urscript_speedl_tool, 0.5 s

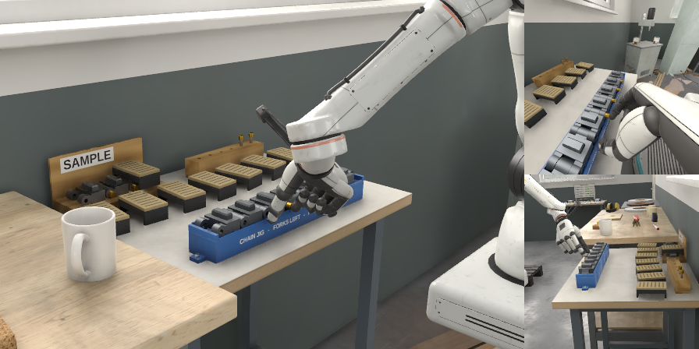R 59 474 1212, -41 84 36, 65 -1 76, 32, tips 22 29 177, 22 102 178, 9 62 106, -14 57 94, -31 56 85. Base. Camera 538, 1 32 95, 100 -2 0

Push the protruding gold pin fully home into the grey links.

speedl(in_tool([-0.012, -0.003, -0.008, 0.02, 0.01, -0.02]), a=5)
rq_move(191)
set_thumb([0.000, 0.000, 0.000])
set_index([-0.002, 0.002, -0.001])
set_middle([0.000, 0.000, 0.000])
set_ring([0.000, 0.000, 0.000])
set_little([0.000, 0.000, 0.000])
set_base([0.000, 0.000, 0.000])
